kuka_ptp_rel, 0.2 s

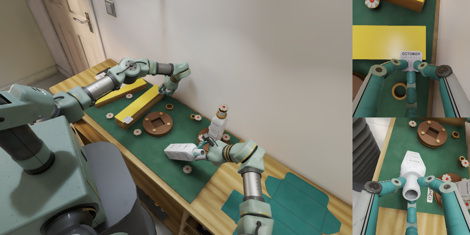R joints 90 36 -89 88 -75 82 -160, 502 -59 196, -23 65 -73, 97 10 -22, 23, tips 0 -19 146, 16 11 146, -17 11 146. L joints 93 27 -121 41 -126 110 32, 606 450 94, -20 46 -86, 61 75 26, 13, tips 0 13 147, 14 -8 147, -12 -7 147. Torso joints 326. Base. Camera 179 -366 898, 36 55 -75, 86 -50 4

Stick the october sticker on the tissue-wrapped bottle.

R: PTP_REL {A1 -0.27, A2 0.09, A3 0.17, A4 -0.28, A5 0.32, A6 0.03, A7 -0.33}
R: GRIP(8.0)
L: PTP_REL {A1 -0.01, A2 -0.05, A3 -0.01, A4 -0.07, A5 0.00, A6 0.02, A7 -0.03}
L: GRIP(2.2)
L: SET_thumb({thumb_x 0.0, thumb_y -4.1, thumb_z 0.3})
L: SET_index({index_x -2.9, index_y 1.5, index_z 0.6})
L: SET_middle({middle_x 3.1, middle_y 1.4, middle_z 0.5})
